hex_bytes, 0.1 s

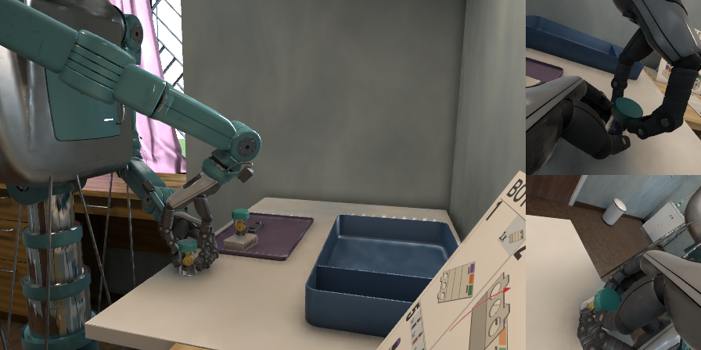R -146 263 756, 0 100 0, -98 0 -18, 30, tips 15 24 124, 24 69 125, 6 69 125. L -145 300 757, -4 46 -89, -100 0 4, 25, tips 14 -26 124, 20 -65 125, 4 -67 125. Base. Camera 326, 0 17 99, 100 0 0

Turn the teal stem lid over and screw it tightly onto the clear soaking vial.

8017FA802803801A84D7E800800800800800800800800800800800800800800800E3A800800800800800800800800800800800800
